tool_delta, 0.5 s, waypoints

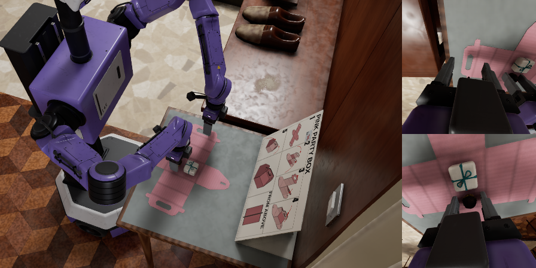R -17 1281 672, -1 100 0, -41 0 -91, 52. L 102 1240 808, -3 100 -5, -42 -6 -91, 66. Base. Camera 2052, 4 85 52, 100 -5 0

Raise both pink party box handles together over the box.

R503514446500500488503 L500502505 B500500500
